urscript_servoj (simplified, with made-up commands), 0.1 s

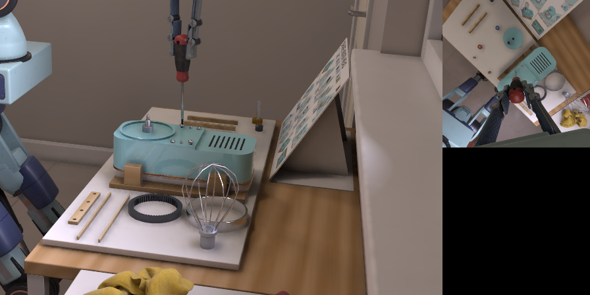R joints -19 14 -29 107 8 61 107, 459 -42 1025, -1 0 -100, 87 -49 -1, 31. Torso joints 329. Base. Camera 685 -1514 1366, -8 93 -35, 99 11 6
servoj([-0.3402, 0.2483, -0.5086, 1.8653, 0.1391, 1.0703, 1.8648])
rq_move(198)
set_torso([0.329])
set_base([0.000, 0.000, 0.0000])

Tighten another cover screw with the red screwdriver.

servoj([-0.3690, 0.2550, -0.5413, 1.8742, 0.1538, 1.0603, 2.0891])
rq_move(215)
set_base([0.000, 0.000, 0.0001])
